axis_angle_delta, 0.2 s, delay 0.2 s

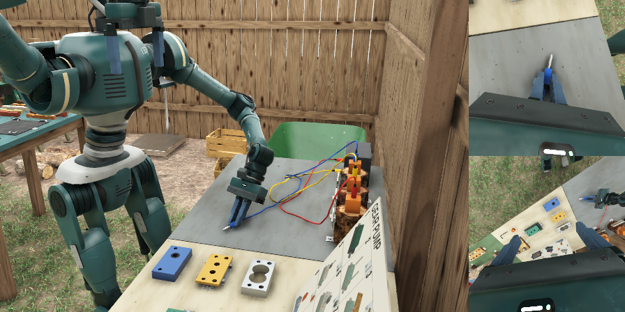R 371 -198 501, 0 0 -100, 0 100 0, 110. L 420 83 16, -8 -57 -82, -99 13 0, 13. Base. Camera 1039 -828 626, -53 78 -35, 83 56 -1

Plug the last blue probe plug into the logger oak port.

right position: 0.0 0.0 0.0
left position: 0.0 0.0 1.6; rotation: 0.90 0.07 0.42 0.2; gripper: 0.0
base: 0.0 0.0 0.0
